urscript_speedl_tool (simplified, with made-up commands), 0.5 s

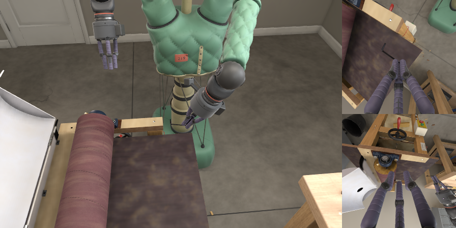R -213 547 745, 6 86 -50, 71 32 63, 26. L 53 660 573, -44 89 7, 44 14 89, 5. Camera 1674, 0 73 68, 100 0 0

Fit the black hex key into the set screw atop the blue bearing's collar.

right: speedl(in_tool([-0.018, 0.080, -0.085, -0.17, -0.30, -0.53]), a=5)
right: rq_move(191)
left: speedl(in_tool([0.188, 0.080, -0.039, -0.09, 0.53, 0.31]), a=5)
left: rq_move(239)
